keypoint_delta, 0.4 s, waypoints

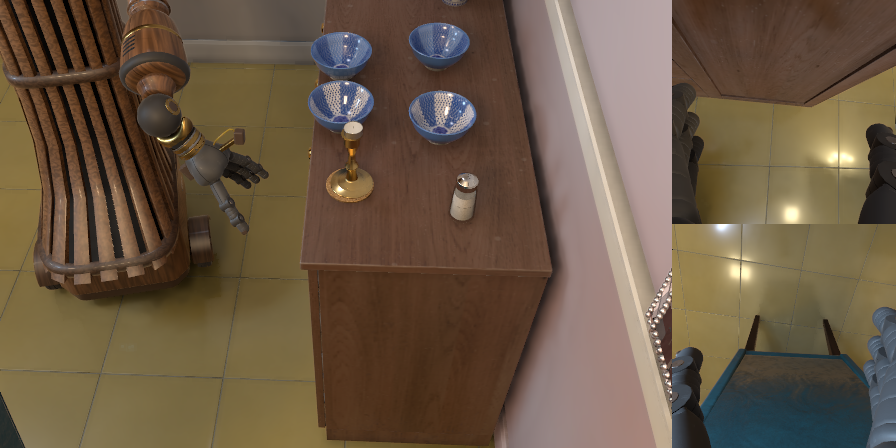R -713 791 606, 0 100 0, 98 0 18, 126, tips 0 -75 145, 23 74 147, 0 74 147, -23 74 147. L -181 1023 937, 60 79 -15, -5 -15 -99, 126, tips 0 76 145, 23 -73 147, 0 -74 146, -23 -74 147. Camera 1236, -1 76 65, 100 1 0

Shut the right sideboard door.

R500500500 L494502502501501502500500502t500500500i500500500m500500500r500499499
